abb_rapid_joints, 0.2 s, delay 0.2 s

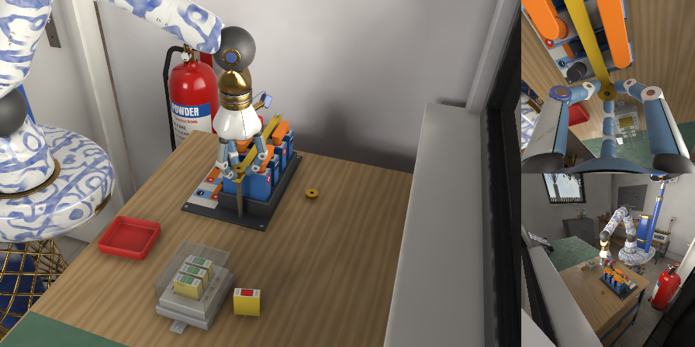R joints -7 28 7 93 -4 59 63, 536 102 137, 0 0 -100, 67 -75 0, 22, tips 0 -20 146, 16 9 146, -16 11 146. Torso joints 481. Base. Camera 825 -585 692, -26 75 -61, 94 33 0
MoveAbsJ [-6.7,27.8,7.2,93.1,-3.7,59.0,63.1], vmax, fine, tool0;
g_MoveTo 22.2;
Set_thumb [0.0,-20.4,146.3];
Set_index [15.6,8.8,145.7];
Set_middle [-15.8,10.6,145.6];
Set_torso [481.2];
Set_base [0.0,0.0,0.0];

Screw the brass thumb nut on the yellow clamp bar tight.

MoveAbsJ [-14.8,27.7,-4.3,93.0,3.0,59.3,113.4], vmax, fine, tool0;
g_MoveTo 7.4;
Set_thumb [0.0,-4.7,139.0];
Set_index [-2.6,-0.4,135.6];
Set_middle [-0.5,-4.1,134.8];
Set_base [-0.1,0.2,0.0];
